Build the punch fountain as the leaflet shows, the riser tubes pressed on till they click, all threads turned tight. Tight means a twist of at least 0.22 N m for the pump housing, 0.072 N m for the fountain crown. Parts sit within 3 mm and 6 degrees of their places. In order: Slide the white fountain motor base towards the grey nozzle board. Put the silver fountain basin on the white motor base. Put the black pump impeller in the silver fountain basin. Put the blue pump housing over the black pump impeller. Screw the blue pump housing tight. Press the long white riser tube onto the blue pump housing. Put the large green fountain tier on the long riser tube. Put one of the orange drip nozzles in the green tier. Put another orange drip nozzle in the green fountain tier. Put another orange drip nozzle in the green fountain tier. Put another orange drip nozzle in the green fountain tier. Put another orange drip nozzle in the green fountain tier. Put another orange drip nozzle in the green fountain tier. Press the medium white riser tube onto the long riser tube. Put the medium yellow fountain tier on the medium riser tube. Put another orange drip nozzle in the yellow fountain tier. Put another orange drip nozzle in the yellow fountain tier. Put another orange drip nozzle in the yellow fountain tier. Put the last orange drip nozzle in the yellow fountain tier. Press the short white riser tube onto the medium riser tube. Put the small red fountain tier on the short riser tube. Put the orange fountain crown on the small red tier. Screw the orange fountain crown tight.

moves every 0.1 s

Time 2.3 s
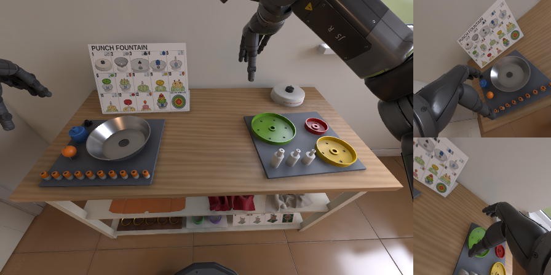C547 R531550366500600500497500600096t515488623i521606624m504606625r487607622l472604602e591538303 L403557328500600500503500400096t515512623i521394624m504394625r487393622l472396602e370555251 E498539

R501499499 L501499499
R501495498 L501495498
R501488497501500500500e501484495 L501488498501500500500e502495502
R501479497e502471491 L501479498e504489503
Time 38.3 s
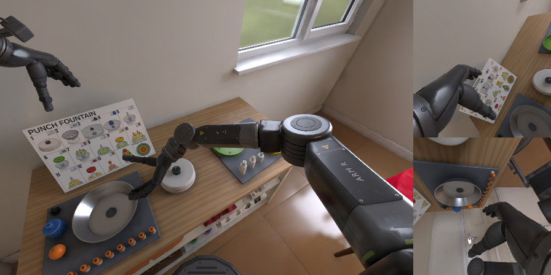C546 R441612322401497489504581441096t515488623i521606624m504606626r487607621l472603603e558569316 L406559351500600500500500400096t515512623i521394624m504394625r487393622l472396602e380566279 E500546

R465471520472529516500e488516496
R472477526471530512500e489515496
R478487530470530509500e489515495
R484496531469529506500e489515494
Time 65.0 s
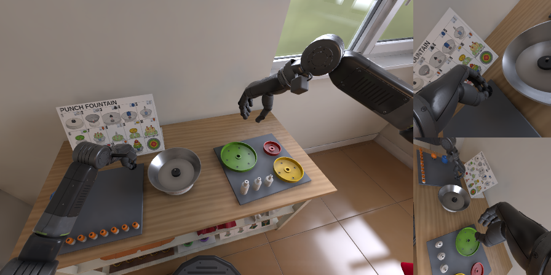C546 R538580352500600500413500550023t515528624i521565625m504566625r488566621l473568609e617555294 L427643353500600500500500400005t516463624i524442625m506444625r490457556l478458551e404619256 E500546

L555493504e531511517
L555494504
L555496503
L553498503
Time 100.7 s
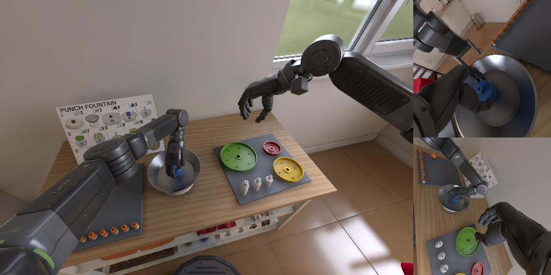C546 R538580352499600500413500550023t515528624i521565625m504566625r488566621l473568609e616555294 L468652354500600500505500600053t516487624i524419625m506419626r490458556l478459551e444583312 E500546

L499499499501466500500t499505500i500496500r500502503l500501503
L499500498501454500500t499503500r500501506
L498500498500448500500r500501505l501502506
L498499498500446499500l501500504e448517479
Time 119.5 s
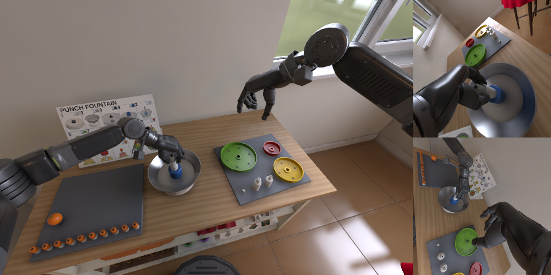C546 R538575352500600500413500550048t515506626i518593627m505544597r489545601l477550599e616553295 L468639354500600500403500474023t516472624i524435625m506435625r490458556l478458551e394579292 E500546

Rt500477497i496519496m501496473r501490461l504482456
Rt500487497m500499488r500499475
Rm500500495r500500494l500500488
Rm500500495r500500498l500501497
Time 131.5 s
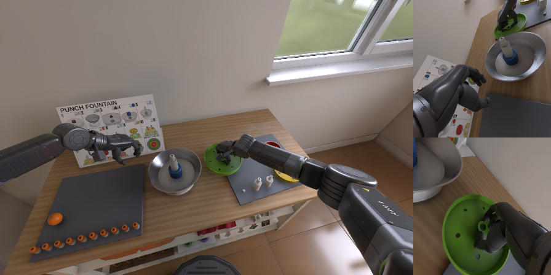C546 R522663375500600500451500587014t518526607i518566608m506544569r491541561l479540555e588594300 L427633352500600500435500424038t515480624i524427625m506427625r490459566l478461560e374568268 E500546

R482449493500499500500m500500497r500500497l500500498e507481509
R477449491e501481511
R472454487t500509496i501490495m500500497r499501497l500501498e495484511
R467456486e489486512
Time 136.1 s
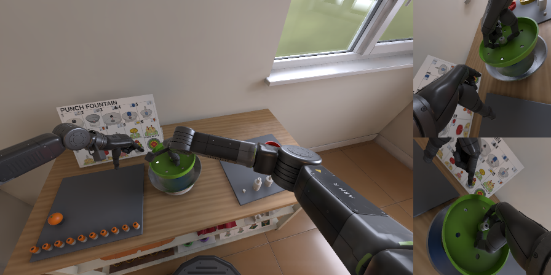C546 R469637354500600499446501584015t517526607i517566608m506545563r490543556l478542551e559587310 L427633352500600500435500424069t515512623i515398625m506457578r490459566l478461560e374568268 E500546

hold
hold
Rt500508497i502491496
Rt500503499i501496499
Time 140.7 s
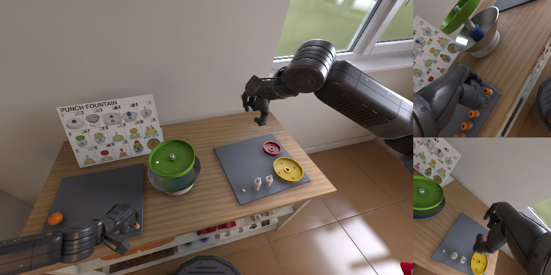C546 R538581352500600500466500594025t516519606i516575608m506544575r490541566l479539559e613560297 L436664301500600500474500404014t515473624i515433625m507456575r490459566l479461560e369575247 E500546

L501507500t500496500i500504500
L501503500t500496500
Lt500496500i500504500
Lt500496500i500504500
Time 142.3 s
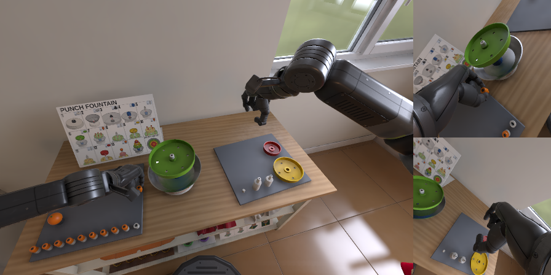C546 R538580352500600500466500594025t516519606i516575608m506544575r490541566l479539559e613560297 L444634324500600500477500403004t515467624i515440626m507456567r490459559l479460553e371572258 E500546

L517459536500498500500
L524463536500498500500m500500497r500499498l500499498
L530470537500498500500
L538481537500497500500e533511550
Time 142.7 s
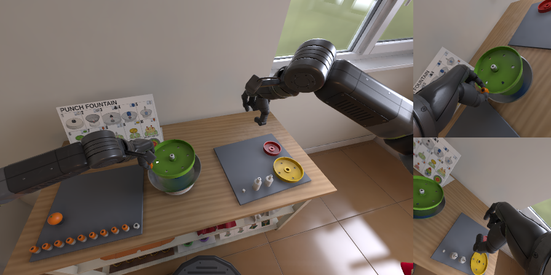C546 R538580352500600500466500594025t516519606i516575608m506544575r490541566l479539559e613560297 L454620340500600500480500402004t515467624i515440626m507456564r490458557l478459551e379575274 E500546

L543491536501497500500m500499499r500499499l500499500
L546497535501497501500
L545502532501497501500
L544507526501497500500
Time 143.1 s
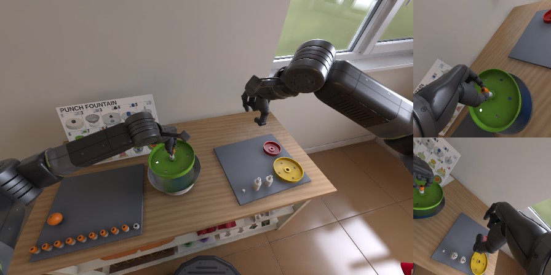C546 R538581352500600500466500594025t516519606i516575608m506544575r490541566l479539559e613560297 L473620354500600500484500401004t515467624i515439626m507455563r490457556l478458551e396581293 E500546

L539514519
L525517511501499500500
L510516504
L502510500
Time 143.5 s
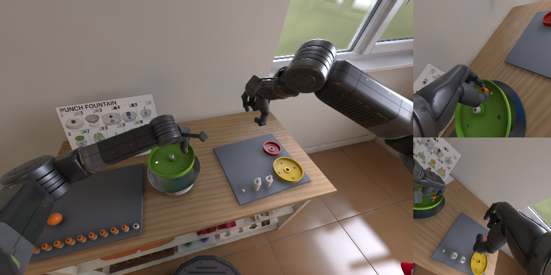C546 R538581352499600500466500594025t516519606i516575608m506544575r490541566l479539559e613560297 L482627359499600500486500401004t515467624i515439626m507455563r490457556l478458551e407585299 E500546

L500505499
L499501499
hold
hold
hold
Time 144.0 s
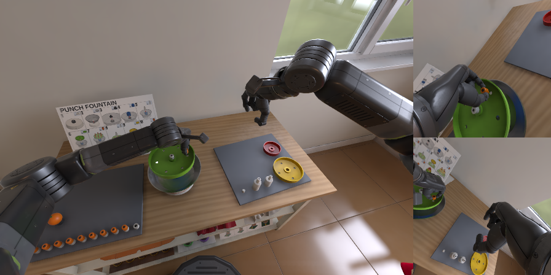C546 R538581352499600500466500594025t516519606i516575608m506544575r490541566l479539559e613560297 L482628359500600500486500401004t515467624i515439626m507455563r490457556l478458551e408586299 E500546

hold
hold
L499499499
hold
L499499499
Le499496501
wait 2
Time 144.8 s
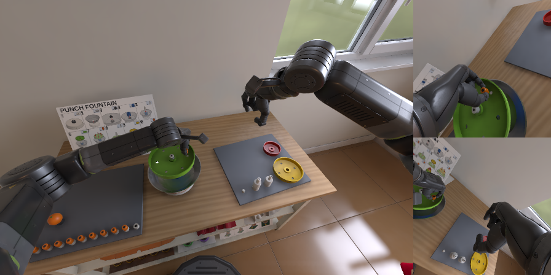C546 R538581352499600500466500594025t516519606i516575608m506544575r490541566l479539559e613560297 L482628359500600500486500401004t515467624i515439626m507455563r490457556l478458551e407585299 E500546

L500499498
R500499499 L501500497
L502501497
L503501497
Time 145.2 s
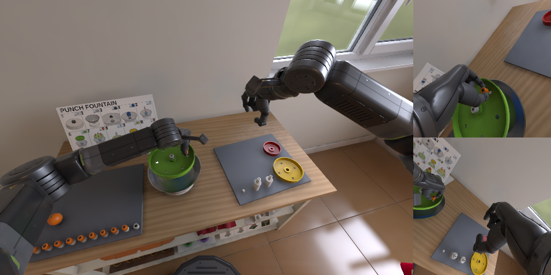C546 R538581352499600500466500594025t516519606i516575608m506544575r490541566l479539559e613560297 L483628358500600500486500401004t515467624i515439626m507455563r490457556l478458551e407586299 E500546

L502502497
L501503498
L500504499
L499504499
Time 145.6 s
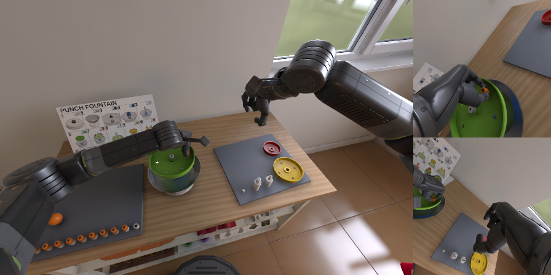C546 R538581352499600500466500594025t516519606i516575608m506544575r490541566l479539559e613560297 L483630358500600500486500401004t515467624i515439626m507455563r490457556l478458551e408587299 E500546

L499505499
L499505499
L500504499
hold
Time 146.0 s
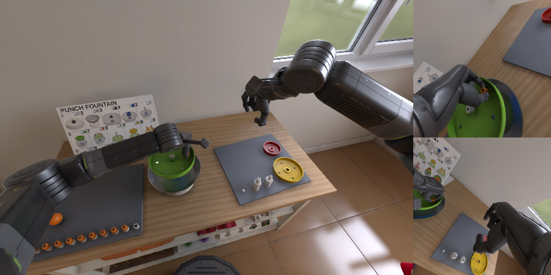C546 R538581352499600500466500594025t516519606i516575608m506544575r490541566l479539559e613560297 L483632358500600500486500401004t515467624i515439626m507455563r490457556l478458551e408588299 E500546

hold
hold
Lt501496499i501504499
Lt500501500i500501500
Li500499500
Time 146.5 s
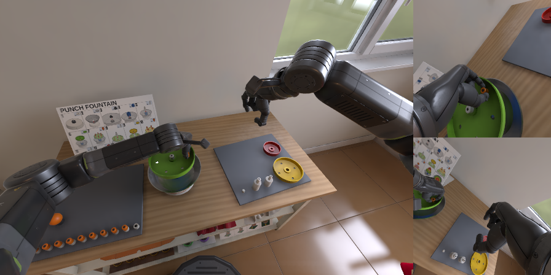C546 R538581352499600500466500594025t516519606i516575608m506544575r490541566l479539559e613560297 L483632358500600500486500401006t515468625i516439626m507455563r490457556l478458551e408588299 E500546

Lt500501500i500498500
Lt500502500i500497500
Lt500503500i499497500
Lm500500501r500500501l500500501
Lm500502504r500500503l501502503
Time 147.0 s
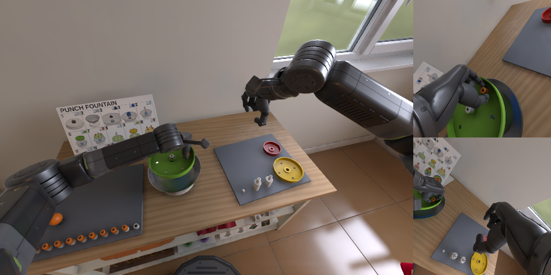C546 R538581352499600500466500594025t516519606i516575608m506544575r490541566l479539559e613560297 L483632358500600500486500401011t515471625i515435626m507455563r490457556l478458551e408588299 E500546

Lm499501507r500501504l501503504
Lm499500505r500502507l500501504
L499495499m500500503l500500503
L499487499m500500502r499500503l500500503
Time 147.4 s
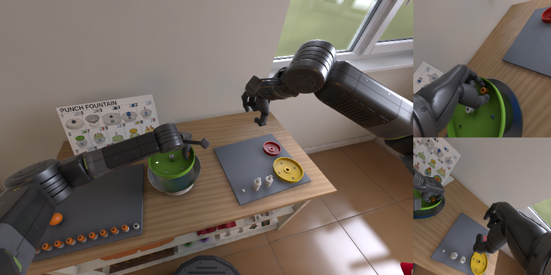C546 R538581352499600500466500594025t516519606i516575608m506544575r490541566l479539559e613560297 L483632358500600500486500401011t515471624i515435626m506456569r490459563l478460556e408587299 E500546

L500482499m500500502r500500502
L500482499m500500502r500500502l500500502
L500486499m500500502
Lm500500502r500501501
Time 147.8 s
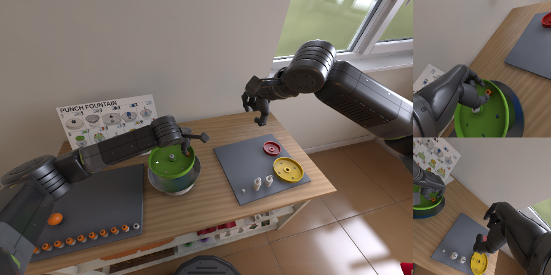C546 R538581352499600500466500594025t516519606i516575608m506544575r490541566l479539559e613560297 L483625358500600500486500401011t515471624i515435626m507457571r490459565l478460559e408585300 E500546

Lm500500502
Lm500500502l501501501
hold
L500499499e502505499
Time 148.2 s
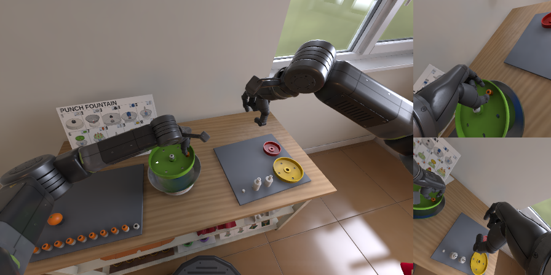C546 R538581352499600500466500594025t516519606i516575608m506544575r490541566l479539559e613560297 L483625358500600500486500401011t515471624i515435626m507457574r490460566l479461560e408585300 E500546

Le507519494
Le513531489
L500499499e516534487
Le519533487
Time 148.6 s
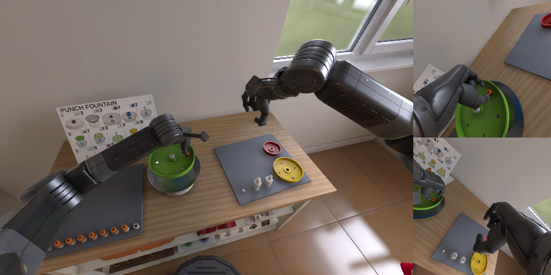C546 R538581352499600500466500594025t516519606i516575608m506544575r490541566l479539559e613560297 L483625358500600500486500401011t515471624i515435626m507457574r490460566l479461560e412595296 E500546

Le522533486
Le524531485
Le527528485
Le529527485
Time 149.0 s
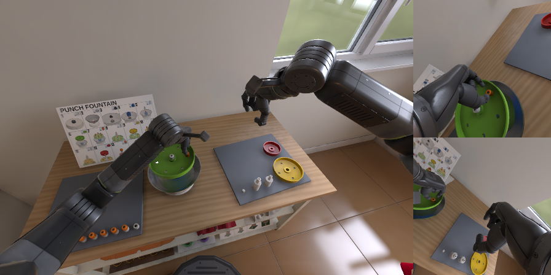C546 R538581352499600500466500594025t516519606i516575608m506544575r490541566l479539559e613560297 L483625358500600500486500401011t515471624i515435626m507457574r490460566l479461560e422608290 E500546

L499499499e529523486
L499499499500499500500e518514492
Le507504497
hold
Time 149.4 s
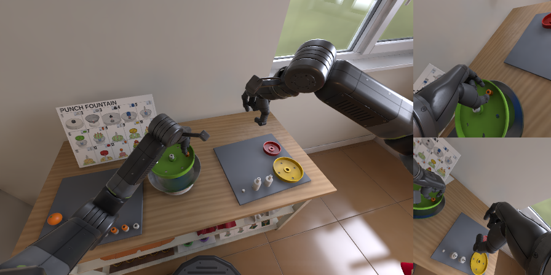C546 R538581352499600500466500594025t516519606i516575608m506544575r490541566l479539559e613560297 L483625358500600500487500401011t515471624i515435626m507457574r490460566l479461560e429614286 E500546

hold
hold
L488495494500501500500t500503500i500498500
L475491488
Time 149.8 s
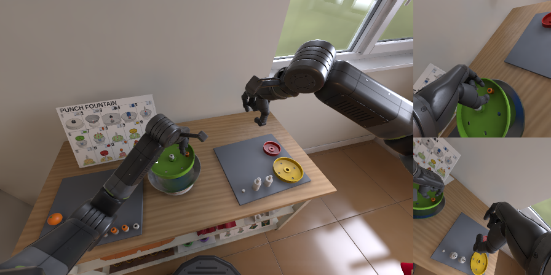C546 R538581352499600500466500594025t516519606i516575608m506544575r490541566l479539559e613560297 L480624357500600500486500401012t515473625i515434626m507457574r490460566l479461560e428614286 E500546

L462488482500502500500t500502500
L455489477500503500500
L453492473
L454495470500502500500
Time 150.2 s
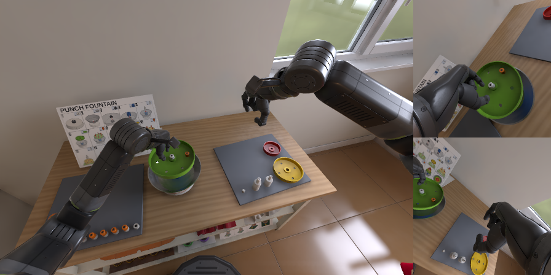C546 R538581352499600500466500594025t516519606i516575608m506544575r490541566l479539559e613560297 L462620347500600500483500401014t515474625i515433626m507457574r490460566l479461560e414615277 E500546

L455498468500503500500
L457502467500503500500
L461510465499502500500
L467519463499502500500
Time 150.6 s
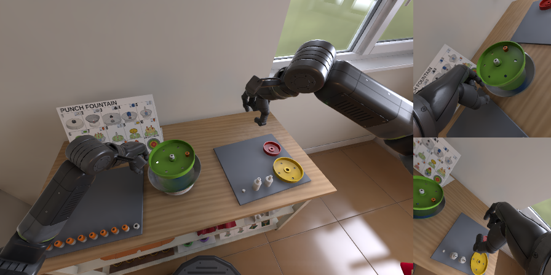C546 R538581352499600500466500594025t516519606i516575608m506544575r490541566l479539559e613560297 L445623333500600500479500402014t515474625i515433626m507457574r490460566l479461560e398613259 E500546

L475528463499502500500
L481534463500502500500
L483537464500502500500
L483537464500502501500
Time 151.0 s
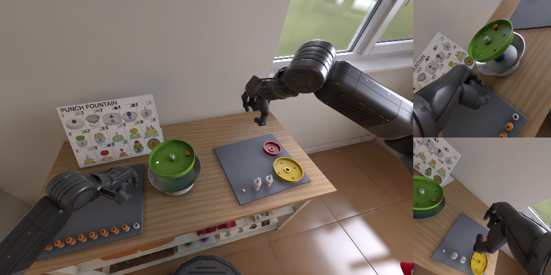C546 R538581352499600500466500594025t516519606i516575608m506544575r490541566l479539559e613560297 L437638318500600500476500403014t515474625i515433626m507457574r490460566l479461560e389610234 E500546

L483537464500502501500e496487444
L483537465500502500500e500486448
L484536467
L486531471500501500500
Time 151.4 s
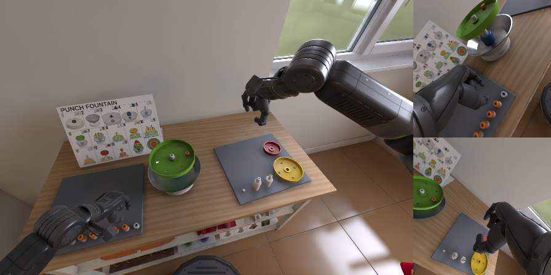C545 R538581352499600500466500594025t516519606i516575608m506544575r490541566l479539559e613560298 L430652304501600500474501403014t515474625i515433626m507457574r490460566l479461560e388603213 E500546

L490522479
L493514487499501501500
L497507493
L499503497
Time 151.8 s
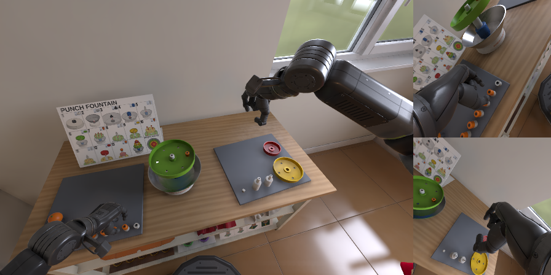C545 R538581352500600500466500594025t516519606i516575608m506544575r490541566l479539559e613560298 L427658299500600500473500404014t515474625i515433626m507457574r490460566l479461560e389600205 E500546

L500500500500500500500
hold
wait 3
L501500501
L502500501
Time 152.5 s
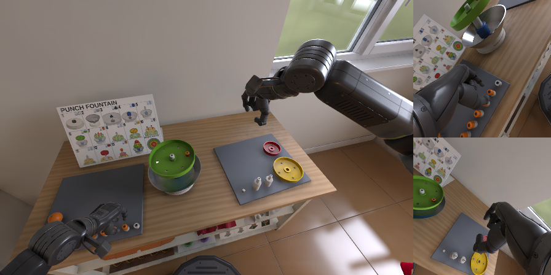C545 R538581352500600500466500594025t516519606i516575608m506544575r490541566l479539559e613560298 L427658299500600500473500404014t515474625i515433626m507457574r490460566l479461560e389600205 E500546

hold
hold
hold
L501509500
L501519500
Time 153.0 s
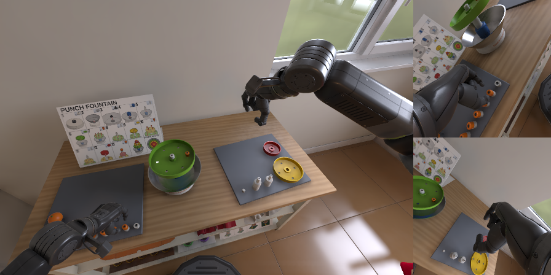C545 R538581352500600500466500594025t516519606i516575608m506544575r490541566l479539559e613560298 L427660299500600500473500404014t515474625i515433626m507457574r490460566l479461560e389601205 E500546

L501519500
L500513500t500496500i500505500
L500507501t500494500i500507500
Lt500494500i501507500
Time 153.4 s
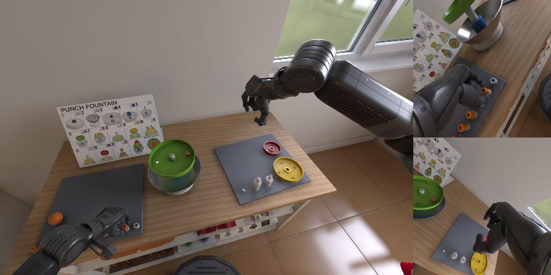C546 R538581352500600500466500594025t516519606i516575608m506544575r490541566l479539559e613560298 L428666299500600500473500404009t515471625i515437626m507457574r490460566l479461560e391603205 E500546

Lt500495500i501507500
Lt500498500i500504500
Lt501496499i501506498
Lt501491497i502510496m500500497r500500497l500500498
